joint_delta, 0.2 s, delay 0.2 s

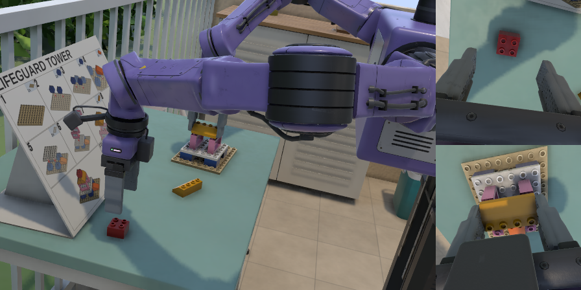R joints 112 19 57 100 -50 -74 3, 465 -42 90, -1 0 -100, 100 -4 0, 63. L joints 106 61 60 99 -59 -88 -112, 512 325 82, 0 0 -100, 13 -99 0, 74. Torso joints 692. Base. Camera 221 988 515, 18 -90 -40, -96 -26 14

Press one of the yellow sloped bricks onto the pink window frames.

R487496493495485513498490 L499498500497501500499500 B500500500
